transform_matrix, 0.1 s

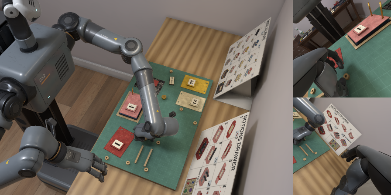R 439 -302 305, -1 0 -100, 97 25 0, 96, tips 17 -13 122, 29 106 123, 6 107 125, -18 107 121. L 522 3 39, 0 0 -100, 100 2 0, 12, tips 17 -27 108, 26 -66 109, 6 -44 75, -13 -40 67. Base. Camera 760 -568 1205, -22 55 -81, 93 38 0
right matrix: -0.254 0.967 -0.006 0.439 0.967 0.254 0.005 -0.302 0.006 -0.005 -1.000 0.305; gripper: 0.096; thumb: 0.017 -0.013 0.122; index: 0.029 0.106 0.123; middle: 0.006 0.107 0.125; ring: -0.018 0.107 0.121
left matrix: -0.017 1.000 -0.001 0.522 1.000 0.017 0.001 0.003 0.001 -0.001 -1.000 0.039; gripper: 0.012; thumb: 0.017 -0.027 0.108; index: 0.026 -0.066 0.109; middle: 0.006 -0.044 0.075; ring: -0.013 -0.040 0.067
base: 0.000 0.000 0.000

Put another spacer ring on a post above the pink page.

left matrix: -0.016 1.000 -0.001 0.521 1.000 0.016 0.001 0.002 0.001 -0.001 -1.000 0.029; gripper: 0.011; thumb: 0.017 -0.027 0.107; middle: 0.006 -0.043 0.075
